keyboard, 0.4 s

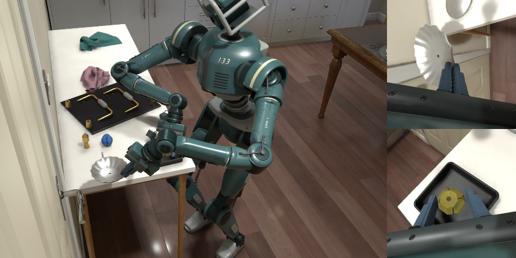R -65 1042 1222, -20 75 -63, -95 1 31, 55. L -189 940 990, -66 74 8, 74 67 -9, 4. Base. Camera 1066, 3 60 80, 100 -4 0

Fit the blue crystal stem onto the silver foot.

R> r17 L> x4
